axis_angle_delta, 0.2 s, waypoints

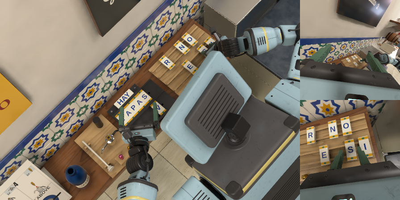R 513 -317 59, 58 1 -81, 0 -100 -1, 42. L 429 153 405, 72 -69 -12, -68 -73 10, 110. Base. Camera -101 394 1887, 33 -18 -93, -72 -69 -12

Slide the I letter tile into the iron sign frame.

right position: 0.1 -3.8 0.1; rotation: 0.00 -1.00 0.00 4.1
left position: 0.0 0.0 0.0; rotation: 0.17 0.31 0.93 0.1
base: 0.0 0.0 0.0
